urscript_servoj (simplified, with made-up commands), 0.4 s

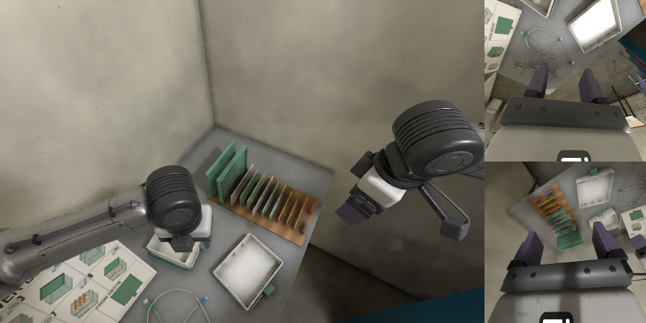R joints 69 75 -47 139 100 -103 43, 335 -316 452, 10 6 -99, -36 93 2, 85. L joints 85 19 -86 110 86 -94 68, 430 0 351, 0 0 -100, -38 -92 0, 54. Torso joints 576. Base. Head -23 51. Camera 230 -30 821, 58 -25 -77, -39 -92 0
right: servoj([1.2129, 1.3102, -0.8267, 2.4326, 1.7514, -1.7959, 0.7463])
right: rq_move(24)
left: servoj([1.4787, 0.3261, -1.4971, 1.9168, 1.5032, -1.6420, 1.1924])
left: rq_move(109)
set_torso([0.576])
set_base([0.000, 0.000, 0.0000])
set_head([-0.4039, 0.8863])

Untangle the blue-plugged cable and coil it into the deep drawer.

right: servoj([1.1542, 1.2850, -0.8317, 2.4203, 1.6468, -1.6993, 0.4499])
left: servoj([1.4534, 0.3311, -1.5248, 1.9594, 1.4706, -1.6199, 0.9331])
left: rq_move(169)
set_base([0.000, 0.000, 0.0003])
